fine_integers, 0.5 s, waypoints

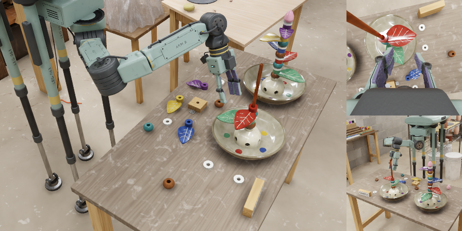R 792 60 236, 37 -8 -92, -21 -98 0, 52. Base. Camera 1155 -851 998, -40 63 -67, 84 55 0
79157,5959,23571,30299,-3167,6010,5209,0,0,0

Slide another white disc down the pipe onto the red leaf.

85506,-5478,19713,31207,2259,4534,5207,-16,-1,0
